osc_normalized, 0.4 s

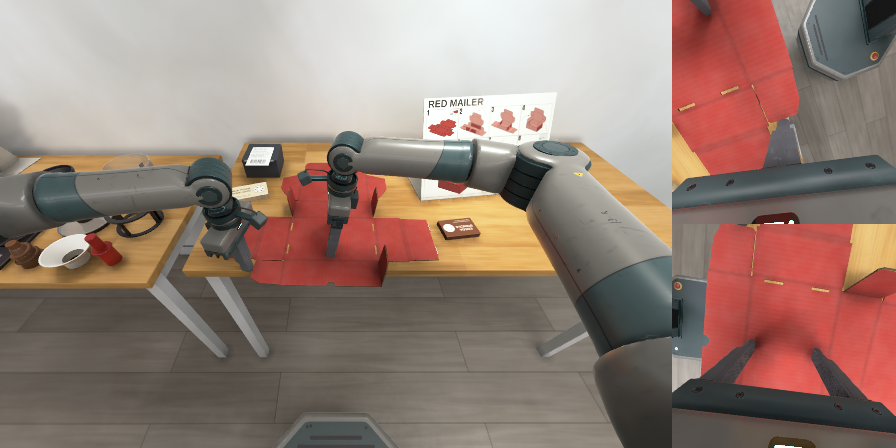R 597 14 16, 0 14 -99, 100 -1 0, 106. L 500 224 12, 0 0 -100, -98 22 0, 0. Base. Head 0 46. Camera 132 1 548, 69 0 -72, 0 -100 0

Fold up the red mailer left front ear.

[0.000, 0.000, 0.000, 0.000, 0.000, 0.000, -0.65, 0.003, -0.005, 0.037, -0.002, -0.015, 0.004, 1.00, 0.000, 0.000, 0.000, 0.000, 0.000]
